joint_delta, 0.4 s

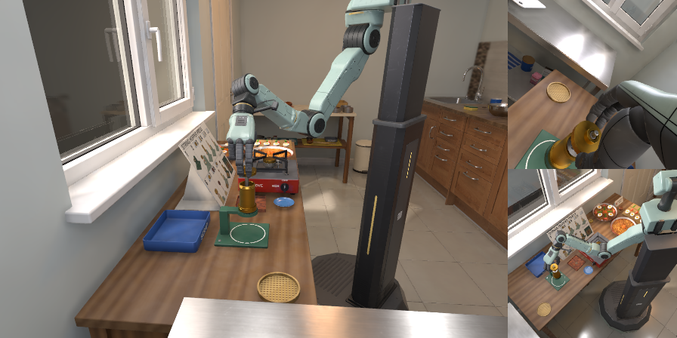R joints -80 35 89 27 -96 -38, 84 649 243, 0 1 -100, -61 79 1, 52, tips 19 21 148, 30 91 150, 8 92 150, -13 52 68. Torso joints 710. Base. Camera -546 1249 561, 66 -66 -35, -71 -71 -1

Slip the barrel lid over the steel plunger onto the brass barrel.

R500479476498542479485t501513498i499495499m500495499r500500500
